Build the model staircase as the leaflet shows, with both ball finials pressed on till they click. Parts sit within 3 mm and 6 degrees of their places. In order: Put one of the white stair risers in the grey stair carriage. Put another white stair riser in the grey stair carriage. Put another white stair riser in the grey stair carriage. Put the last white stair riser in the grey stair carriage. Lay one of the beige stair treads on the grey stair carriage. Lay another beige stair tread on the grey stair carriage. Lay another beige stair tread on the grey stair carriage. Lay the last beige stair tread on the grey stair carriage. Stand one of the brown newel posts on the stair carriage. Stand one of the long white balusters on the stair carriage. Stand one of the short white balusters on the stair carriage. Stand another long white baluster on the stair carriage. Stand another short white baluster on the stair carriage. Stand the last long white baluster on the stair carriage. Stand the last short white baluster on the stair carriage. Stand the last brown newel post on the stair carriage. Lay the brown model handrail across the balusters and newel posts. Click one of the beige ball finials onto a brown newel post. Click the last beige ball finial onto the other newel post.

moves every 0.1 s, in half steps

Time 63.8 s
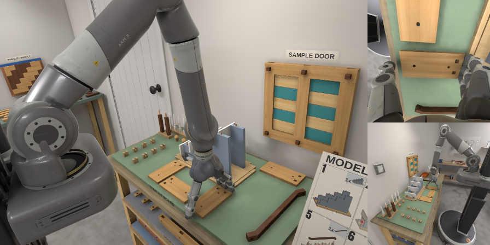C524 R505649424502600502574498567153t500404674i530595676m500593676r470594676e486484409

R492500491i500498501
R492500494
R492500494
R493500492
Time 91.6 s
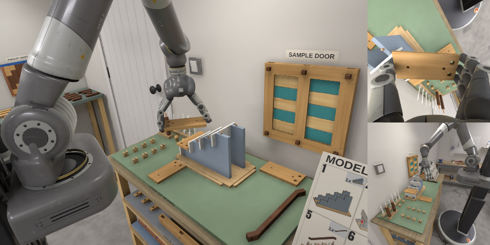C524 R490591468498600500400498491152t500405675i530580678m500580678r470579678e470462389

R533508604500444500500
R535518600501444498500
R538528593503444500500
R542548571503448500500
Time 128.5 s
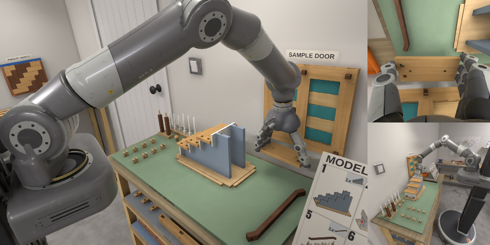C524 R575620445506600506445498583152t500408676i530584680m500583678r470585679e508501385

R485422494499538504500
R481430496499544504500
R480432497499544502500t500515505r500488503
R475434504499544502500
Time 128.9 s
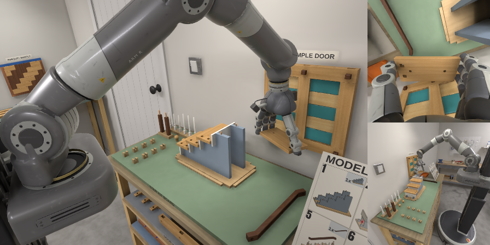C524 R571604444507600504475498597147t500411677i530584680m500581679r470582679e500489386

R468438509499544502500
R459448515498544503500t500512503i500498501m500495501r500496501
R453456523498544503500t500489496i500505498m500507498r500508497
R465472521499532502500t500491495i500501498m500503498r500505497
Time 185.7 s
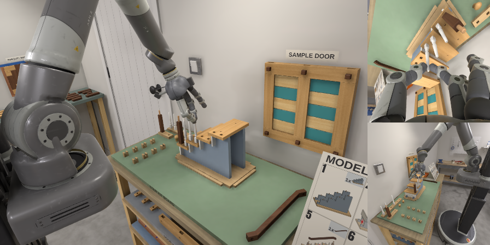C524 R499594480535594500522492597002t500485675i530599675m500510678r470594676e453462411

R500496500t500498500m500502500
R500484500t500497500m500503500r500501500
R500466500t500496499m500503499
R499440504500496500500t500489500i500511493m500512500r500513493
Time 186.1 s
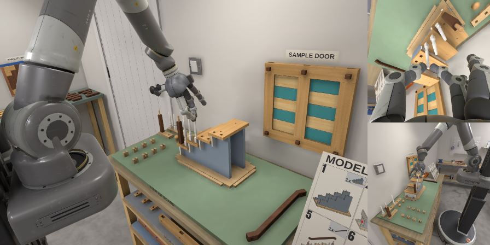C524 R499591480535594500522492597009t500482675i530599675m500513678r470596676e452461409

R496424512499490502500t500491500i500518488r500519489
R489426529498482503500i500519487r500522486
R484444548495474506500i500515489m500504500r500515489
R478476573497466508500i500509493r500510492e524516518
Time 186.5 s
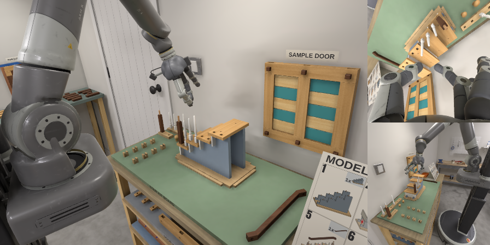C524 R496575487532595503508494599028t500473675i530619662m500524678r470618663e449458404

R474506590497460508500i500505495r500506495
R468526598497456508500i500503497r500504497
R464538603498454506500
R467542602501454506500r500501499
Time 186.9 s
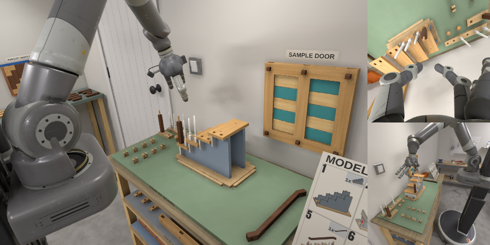C524 R489580508525596510476497597029t500473675i530624657m500525678r470624657e457467415

R467542602501452506500
R467542602502452504500
R466544604505452504500
R464544603506452502500
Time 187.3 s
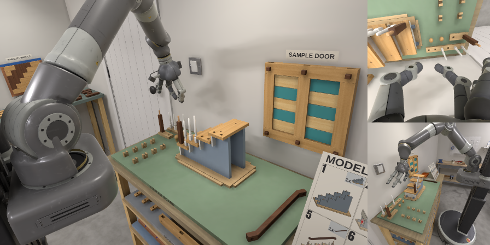C524 R482589531516597517442495582029t500473675i530624657m500525678r470624657e463481429

R467542602506452502500
R467542602507454500500
R469544604510454500500
R466544604510452500500
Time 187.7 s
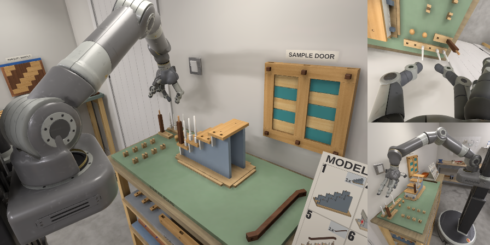C524 R474599554507597525417492555029t500473675i530624657m500525678r470624657e465500443

R469542599510454497500
R473536584510462497500
R477530568510470497500
R482528559510474497500
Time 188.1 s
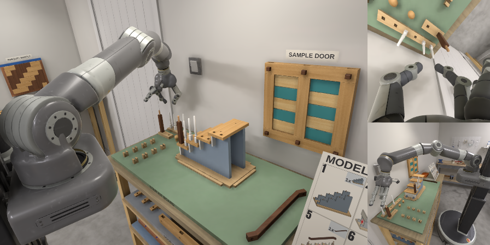C524 R467606573500595531404491528029t500473675i530624657m500525678r470624657e458522455

R486540547508476499500
R488554536507480498500
R495550521507488498500
R500536507504494498500
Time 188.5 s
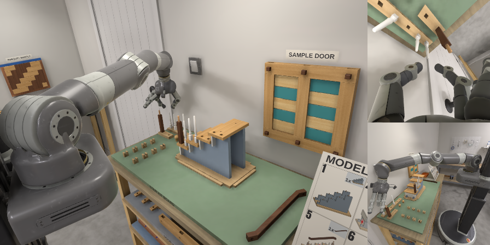C524 R464617581496594534401491513029t500473675i530624657m500525678r470624657e451540460

R504518501
R502512501
R499506502
hold
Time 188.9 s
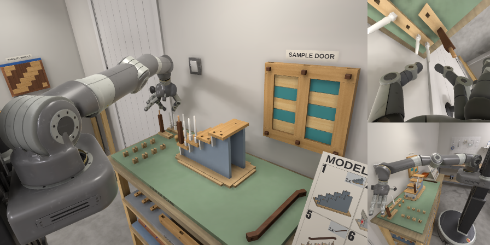C524 R465620581496594535401491512029t500473675i530624657m500525678r470624657e450542460

hold
hold
hold
R500512500t500504500m500495500
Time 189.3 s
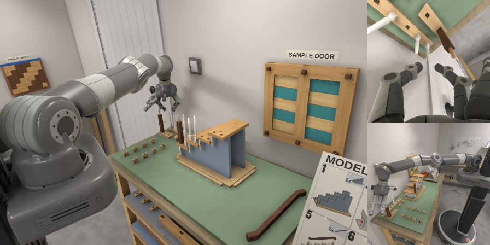C524 R465620581496594535401491512029t500473675i530624657m500525678r470624657e450542460

R500522500
R498528499m500495500
R498526499502500501500t500504500m500495500
R500520500t500504500m500495500
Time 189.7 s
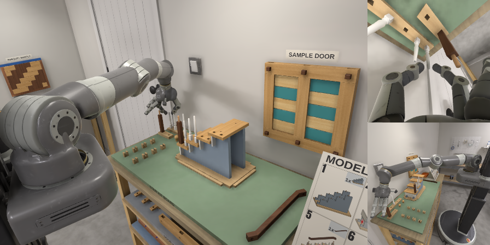C524 R465626581496593535401491512018t500477675i530624657m500518678r470624657e450545460

R502512501t500504500m500495500
Rt500504500m500495500
R498502499t500504500m500495500
Rt500504500m500495500
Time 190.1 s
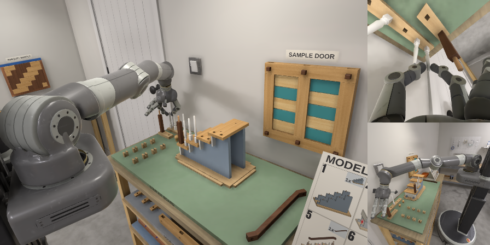C524 R465627581495593536401491512008t500482675i530624657m500513678r470624657e450547461

Rt500504501m500495500
Rt500504501m500495500
Rt500502499i500499501m500494497r500499501
R500502500t500506497i500495505m500487494r500493506
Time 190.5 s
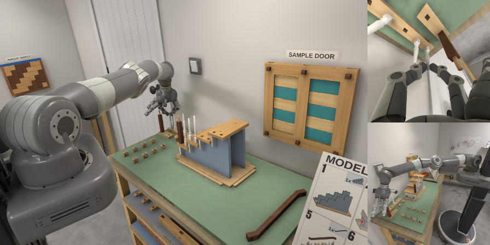C524 R465627581495593536401491512004t500483676i530624657m500511678r470624657e450547461

Rt500510495i500493506m500482491
Rt500510495i500492506m500484492r500492506
Rt500511495i500492506m500483492r500492506
R500496500i500492506r500492506
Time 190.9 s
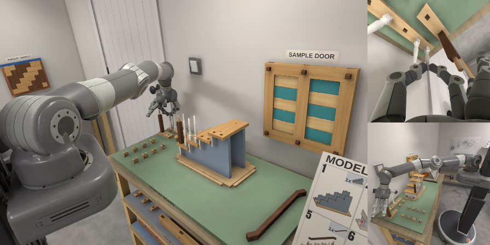C524 R465628581495593536401491512002t500484675i530615665m500510678r470614665e449548461

R500486500i500492505r500492505
R500472500i500492505r500492505
R501454498i500492505r500492505
R501434498i500492505r500492505
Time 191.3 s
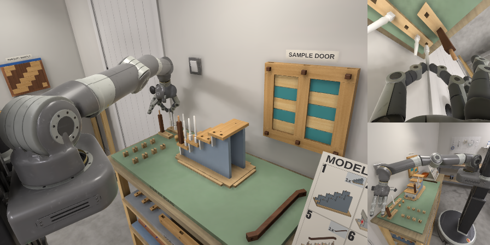C524 R465620581496593536401491512002t500484675i530605671m500510678r470604672e451543460

R502410497i500492505r500492505
R502390494
R504384481
R508388469e537408470
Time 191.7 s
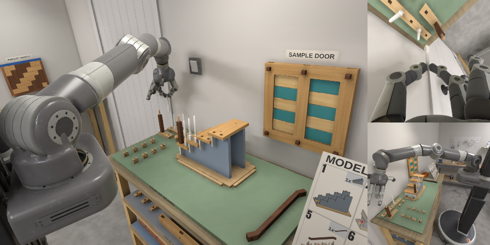C524 R465596579496593536401491512002t500484675i530598675m500510678r470598676e455525457

R516400455e546406457
R520416443499502502500
R521430431
R523442418
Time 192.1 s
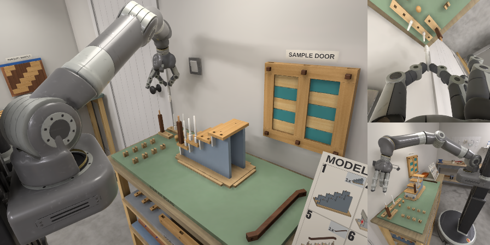C524 R470578565496593536401491513002t500484675i530598676m500510678r470598676e465503445

R529452407
R533462395
R537466386497502500500
R536468383
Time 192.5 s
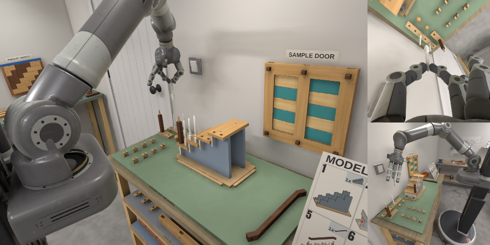C524 R477569542497593536401491514002t500484675i530598676m500510678r470598676e473483424

R535470384e523438398
R535470384
R538470384499502502500
R535470384
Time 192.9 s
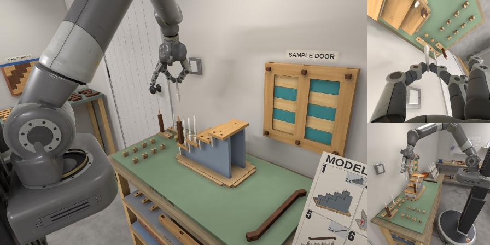C524 R485563516497593536402491515002t500484675i530598676m500510678r470598676e475469400

R535470384
R536470387e461454414
R536472390e431448432
R537476388496502502500e411448449
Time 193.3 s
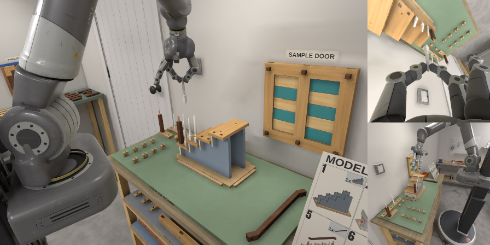C524 R493557490497593536402491515002t500484675i530598676m500510678r470598676e465457381

R540484388e411456462
R542502402499502502500e441474469
R541526424e482492477
R537558460
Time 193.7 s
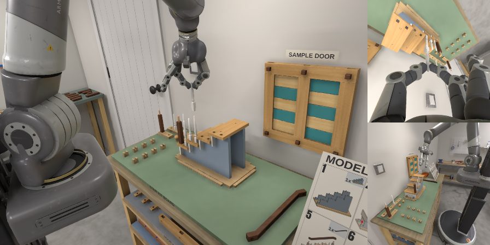C524 R501560470497593536402491517002t500484675i530598676m500510678r470598676e452451373

R529582494
R523592512
R518586516
R509564512
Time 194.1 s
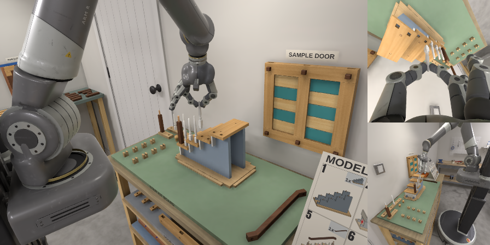C524 R506579472496594535402490517002t500484675i530598676m500510678r470598676e467458376

R504542505
R502524501
R499512502
R500506500
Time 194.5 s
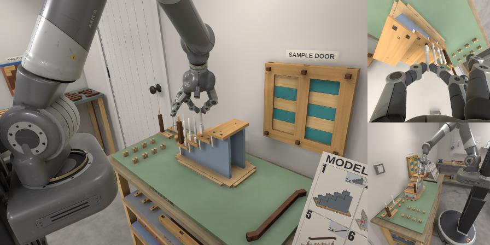C524 R506584473497594535402490517002t500484675i530598676m500510678r470598676e471460378

hold
hold
hold
R500502500501502498500
R498506499501508498500
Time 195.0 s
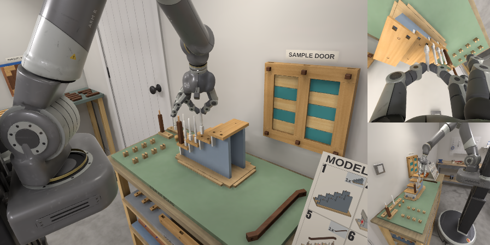C524 R506585473498593536402491518002t500484675i530598676m500510678r470598676e471460378

R495508496501510498500
R497508498501506498500
R498508499
R500508500
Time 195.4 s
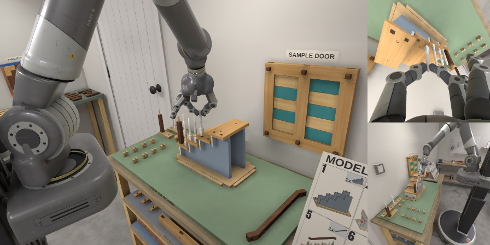C524 R505586472500593536403491522002t500484675i530598676m500510678r470598676e470460379

R500506500
R500506500
R500506500
R500506500
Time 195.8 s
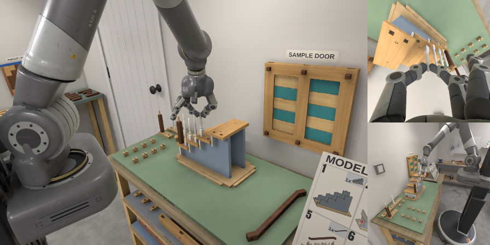C524 R505588472500593536403491522002t500484675i530598676m500510678r470598676e471460380

R500506500
R500506500
R500508500
R500506500
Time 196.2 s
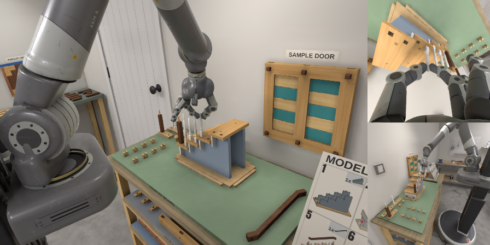C524 R505590472500593536403491522002t500484675i530598676m500510678r470598676e472461380

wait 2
Rt500506498m500491497
R500500500t500501500m500499500
Rt500499500m500501500
R500496500t500497500m500502500
R500484500t500496499m500503499
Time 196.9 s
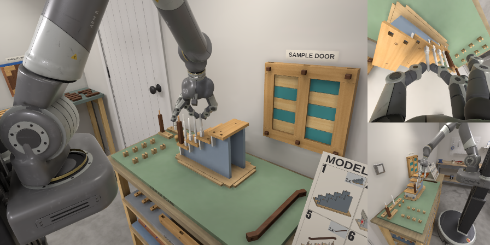C524 R505589472500593536403491522006t500483676i530598676m500512678r470598676e472461380

R500466500t500492500i500506497m500509500r500506497
R498446506501500498500t500490500i500514491m500513500r500515491
R495436516t500493500i500519488r500515491
R490454537503498500500t500496500i500517488m500506500r500513491
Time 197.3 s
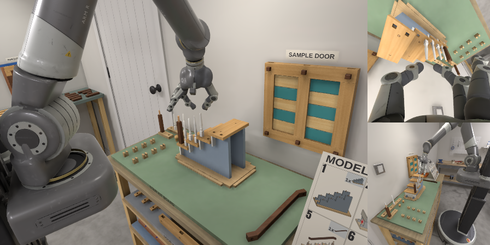C524 R505578474501593537403492522026t500474675i530610668m500523678r470610669e466457378

R487482562504496501500i500512491r500510492
R481514583504496501500
R479536596506496499500i500505496r500507494
R475546601506496499500i500504496r500506495
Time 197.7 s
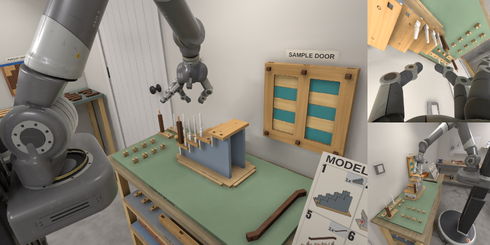C524 R501580491499592540402491519029t500473675i530622660m500525678r470615666e471462387

R474548603507496498500
R476548604507498498500i500504497
R476548604507498498500i500503497r500505495
R476548604507496498500i500503497
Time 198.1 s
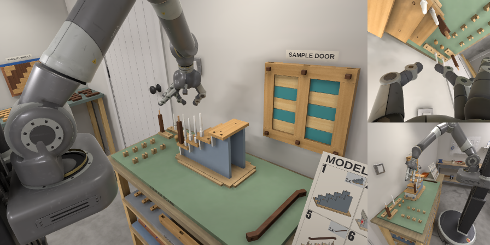C524 R496590515499590543402491516029t500473675i530623658m500525678r470616664e476472405

R475548605508496499500
R476550604508496499500r500506495
R476550604507496498500r500506495
R475548601508498496500
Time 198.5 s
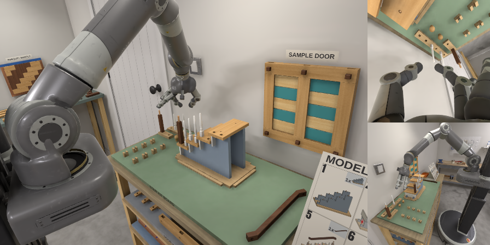C524 R490601538498588547401491512029t500473675i530624657m500525678r470618663e477487424

R476546597508498496500r500505496
R481540580507498498500r500505496
R487538558506498499500r500505496
R495532531r500503497
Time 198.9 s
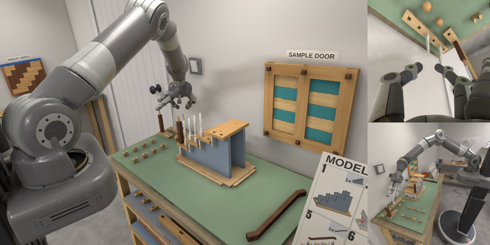C524 R485611556498587550401492510029t500473675i530624657m500525678r470622659e475500437

R501528508
R501518498
R501512498r500501499
hold
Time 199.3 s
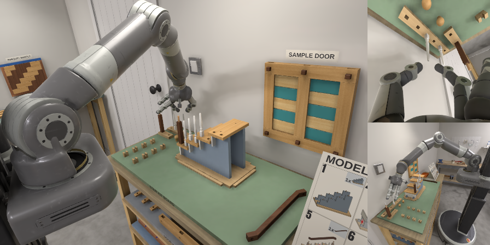C524 R485615557498586551401492510029t500473675i530624657m500525678r470624657e475504439

R500502500
hold
hold
R500512497t500504501m500495500
R500524497
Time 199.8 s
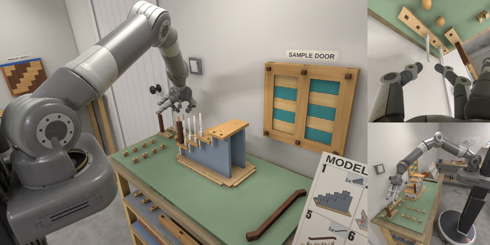C524 R485616557498586551401492510028t500473676i530624657m500524678r470624657e475504439

R500528500t500504500m500495500
R500524500t500505500m500495500
R500518500t500506500m500495500
R500512500m500495500
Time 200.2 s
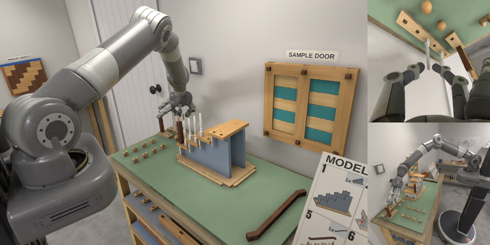C524 R485622557498586551401492510016t500479676i530624657m500518678r470624657e476507440

Rt500505500m500495500
Rt500505500m500495500
R500500500t500505500m500495500
Rt500505500m500495500
